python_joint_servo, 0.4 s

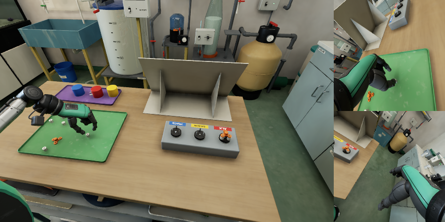R joints 36 112 -26 137 85 -54 44, 381 -320 257, -1 0 -100, 100 0 -1, 96, tips 15 -12 123, 21 106 124, 4 106 125, -13 107 122, -28 104 102. L joints -2 57 13 86 90 -74 -61, 422 464 48, 1 -2 -100, -68 73 -2, 15, tips 15 -26 124, 15 -67 125, 6 -43 74, -10 -40 66, -21 -39 59. Torso joints 327. Base. Head 17 39. Camera 103 26 531, 71 23 -67, 30 -96 -1
right.servo_j([0.621, 1.959, -0.455, 2.383, 1.477, -0.934, 0.760])
right.gripper.move(0.096)
right.move_thumb(0.015, -0.012, 0.123)
right.move_index(0.021, 0.106, 0.124)
right.move_middle(0.004, 0.106, 0.125)
right.move_ring(-0.013, 0.107, 0.122)
right.move_little(-0.028, 0.104, 0.102)
left.servo_j([-0.034, 1.000, 0.222, 1.497, 1.571, -1.284, -1.064])
left.gripper.move(0.015)
left.move_thumb(0.015, -0.026, 0.124)
left.move_index(0.015, -0.067, 0.125)
left.move_middle(0.006, -0.043, 0.074)
left.move_ring(-0.010, -0.040, 0.066)
left.move_little(-0.021, -0.039, 0.059)
torso.move(0.327)
base.move(0.000, 0.000, 0.000)
head.move(0.301, 0.681)

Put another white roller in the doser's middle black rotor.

right.servo_j([0.620, 1.959, -0.454, 2.383, 1.477, -0.935, 0.760])
left.servo_j([-0.005, 0.980, 0.186, 1.410, 1.571, -1.286, -1.166])
left.move_thumb(0.015, -0.026, 0.123)
left.move_index(0.015, -0.068, 0.125)
left.move_middle(0.006, -0.043, 0.073)
